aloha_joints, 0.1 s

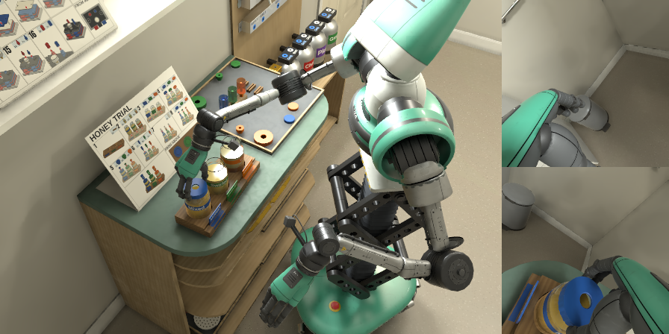R joints 56 8 -49 71 -133 67 172, 577 56 941, 1 1 -100, 64 77 1, 64, tips 15 8 124, 24 87 125, 6 87 125, -10 41 57, -22 41 52. L joints -24 40 34 133 29 -87 38, 350 455 970, 0 1 -100, -82 -57 0, 96, tips 15 12 123, 21 -106 124, 4 -106 125, -12 -107 122, -28 -104 102. Torso joints 319. Base. Camera 448 1001 2083, -3 -67 -74, -100 5 -1
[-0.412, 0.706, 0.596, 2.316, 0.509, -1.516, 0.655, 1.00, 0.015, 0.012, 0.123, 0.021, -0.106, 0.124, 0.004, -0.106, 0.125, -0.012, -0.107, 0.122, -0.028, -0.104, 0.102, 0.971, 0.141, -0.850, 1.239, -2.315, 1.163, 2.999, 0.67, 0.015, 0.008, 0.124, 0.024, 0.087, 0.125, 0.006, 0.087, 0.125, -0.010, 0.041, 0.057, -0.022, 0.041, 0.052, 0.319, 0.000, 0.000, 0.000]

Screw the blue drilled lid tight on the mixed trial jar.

[-0.410, 0.707, 0.594, 2.315, 0.508, -1.516, 0.656, 1.00, 0.015, 0.012, 0.123, 0.021, -0.106, 0.124, 0.004, -0.106, 0.125, -0.012, -0.107, 0.122, -0.028, -0.104, 0.102, 0.971, 0.141, -0.850, 1.235, -2.316, 1.159, 2.995, 0.53, 0.015, 0.009, 0.124, 0.024, 0.086, 0.125, 0.006, 0.086, 0.125, -0.010, 0.041, 0.056, -0.021, 0.041, 0.052, 0.319, 0.000, 0.000, 0.000]
